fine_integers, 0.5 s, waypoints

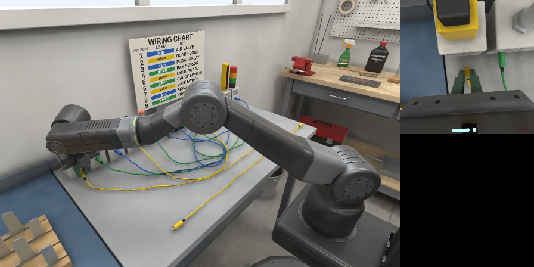R 710 465 47, 29 0 -96, 0 -100 0, 12. Base. Camera 16 627 556, 59 -63 -51, -72 -69 1
70953,46542,4712,-31047,-29,-4601,1151,0,0,0

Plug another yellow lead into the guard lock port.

70773,46702,4768,-31017,-382,-4584,39,4,-1,1
